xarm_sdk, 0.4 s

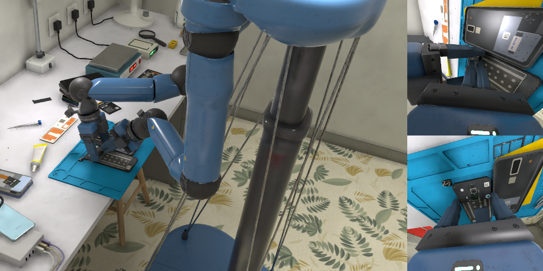R 428 38 26, -28 0 -96, 0 -100 0, 70. L 413 27 41, 71 1 -71, -71 0 -71, 7. Base. Camera -130 1092 989, 17 -79 -59, -94 -30 13
right.set_servo_cartesian([428.5, 38.0, 26.3, 179.8, 16.1, 0.0])
right.set_gripper_position(632)
left.set_servo_cartesian([412.6, 27.4, 40.6, -135.0, 0.1, -89.7])
left.set_gripper_position(59)
base.move(0.0, 0.0, 0.0)

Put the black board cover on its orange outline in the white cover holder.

right.set_servo_cartesian([430.3, 37.4, 26.0, 179.9, 16.0, 0.1])
right.set_gripper_position(584)
left.set_servo_cartesian([414.5, 27.8, 40.9, -135.0, 0.1, -89.7])
left.set_gripper_position(4)
base.move(0.2, 0.1, 0.0)
